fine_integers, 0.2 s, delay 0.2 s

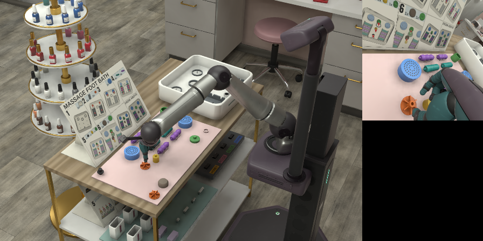R 510 363 67, 0 0 -100, 67 -74 0, 16, tips 15 25 124, 15 69 125, 6 43 74, -10 40 66, -21 39 60. Base. Camera -449 1700 1474, 41 -69 -60, -86 -51 0
51013,36267,6686,-29316,-11217,40,1639,1484,2486,12412,1500,6906,12522,620,4344,7384,-971,4021,6575,-2144,3913,6004,0,0,0

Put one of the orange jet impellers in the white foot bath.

51063,36249,3473,-29317,-11218,50,1712,1433,2413,12437,1472,6931,12521,613,4340,7390,-976,3985,6520,-2124,3915,6018,-25,23,0
